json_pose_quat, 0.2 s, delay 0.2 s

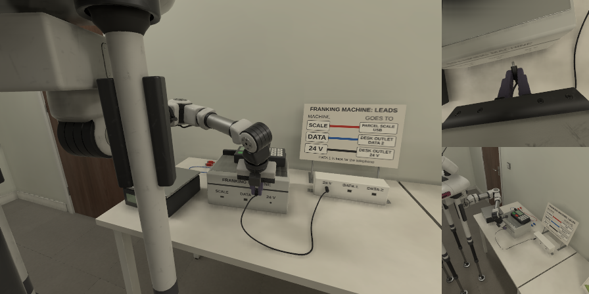R 408 -387 113, 39 -9 -92, -26 -96 -1, 11. Base. Camera -203 -284 455, 96 2 -30, 1 -100 -2
{"arm": {"position": [0.408, -0.387, 0.113], "rotation": [0.021, 0.970, -0.131, 0.202], "gripper": 0.011}, "base": [0.000, 0.000, 0.000]}

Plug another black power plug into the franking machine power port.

{"arm": {"position": [0.414, -0.392, 0.110], "rotation": [0.024, 0.970, -0.126, 0.205], "gripper": 0.000}}
